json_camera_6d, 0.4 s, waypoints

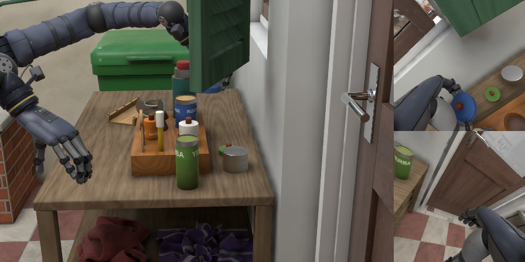R -262 77 1069, 2 94 35, 96 8 -27, 87, tips 16 -4 125, 21 97 125, 4 98 125, -12 98 121, -28 98 106. L 38 -127 1522, 1 94 35, -100 2 0, 57, tips 15 -8 124, 24 -80 125, 6 -80 125, -10 -43 56, -22 -41 51. Base. Camera 1321, -1 -94 -35
{"right": {"position": [-0.262, 0.077, 1.069], "rotation": [0.281, -0.343, 0.897, 0.960, 0.085, -0.268], "gripper": 0.087, "thumb": [0.016, -0.004, 0.125], "index": [0.021, 0.097, 0.125], "middle": [0.004, 0.098, 0.125], "ring": [-0.012, 0.098, 0.121], "little": [-0.028, 0.098, 0.106]}, "left": {"position": [0.038, -0.127, 1.522], "rotation": [0.009, 0.352, -0.936, -1.000, 0.016, -0.004], "gripper": 0.057, "thumb": [0.015, -0.008, 0.124], "index": [0.024, -0.080, 0.125], "middle": [0.006, -0.080, 0.125], "ring": [-0.010, -0.043, 0.056], "little": [-0.022, -0.041, 0.051]}, "base": [0.000, 0.000, 0.000]}

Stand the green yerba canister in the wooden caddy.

{"right": {"position": [-0.261, 0.078, 1.069], "rotation": [0.278, -0.344, 0.897, 0.960, 0.083, -0.266], "gripper": 0.087, "thumb": [0.015, -0.005, 0.125], "index": [0.021, 0.097, 0.125], "middle": [0.004, 0.099, 0.125], "ring": [-0.012, 0.098, 0.121], "little": [-0.028, 0.098, 0.105]}, "left": {"position": [-0.006, -0.129, 1.523], "rotation": [-0.456, 0.318, -0.831, -0.890, -0.147, 0.432], "gripper": 0.043, "thumb": [0.017, -0.038, 0.120], "index": [0.023, -0.064, 0.123], "middle": [0.006, -0.065, 0.122], "ring": [-0.010, -0.043, 0.056], "little": [-0.021, -0.041, 0.051]}, "base": [0.000, 0.000, 0.000]}
